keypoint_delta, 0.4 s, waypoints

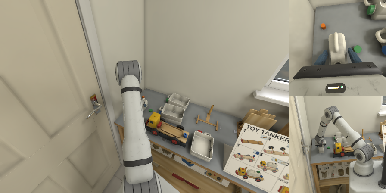R -29 715 778, 31 77 56, 87 0 -49, 68. Base. Head -51 39. Camera 1534, 0 63 78, 100 0 0

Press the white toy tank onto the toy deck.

R500506502522500490483499510 B500500500 E499500
